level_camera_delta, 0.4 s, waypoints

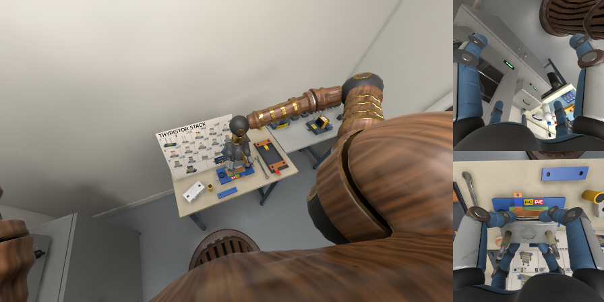R 55 725 432, 1 100 -1, -91 1 41, 73, tips 0 -47 178, 45 -3 178, -4 45 177, -46 4 178. L -522 334 -185, 0 100 0, 93 0 37, 195, tips 0 110 179, 110 0 179, 0 -110 179, -110 0 179. Base. Head -22 55. Camera 849, 0 82 57, 100 0 0

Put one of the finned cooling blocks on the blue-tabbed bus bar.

R500542500500500500485t500518494i475517489m518477490r524481489 L500500500500500500500 B500500500 E500500
